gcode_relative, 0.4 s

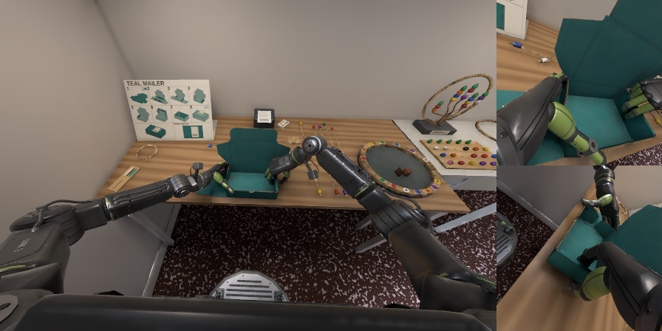R 499 -105 838, 2 -3 -100, 0 100 -3, 28, tips 15 26 125, 23 68 125, 6 68 126, -10 38 67, -22 40 59. L 505 76 846, 1 -87 -49, -99 -6 10, 96, tips 25 35 108, 20 -127 109, 4 -126 112, -12 -127 109, -28 -117 93. Base. Head 2 50. Camera 96 3 1418, 64 2 -77, 4 -100 0

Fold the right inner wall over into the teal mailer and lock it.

T1 G91 G1 X0.0 Y9.9 Z56.1 A-1.0 B-0.1 C-2.2 S31.1
T1 M100 (ring) 0.0 1.4 -2.3
T1 M100 (little) 1.0 -0.7 0.3
T2 G91 G1 X1.2 Y0.3 Z-0.7
